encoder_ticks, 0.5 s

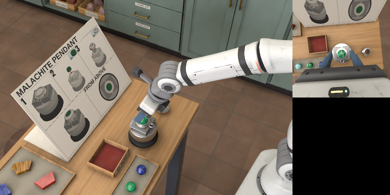R joints -19 4 117 -8 36 -163, 527 141 141, 39 5 -92, 13 -99 0, 58. Torso joints 424. Camera 105 712 1039, 38 -53 -76, -81 -59 0
1833,2099,3384,1960,2455,189,58,424

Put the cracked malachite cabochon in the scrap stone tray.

1833,2124,3413,1948,2403,203,40,424
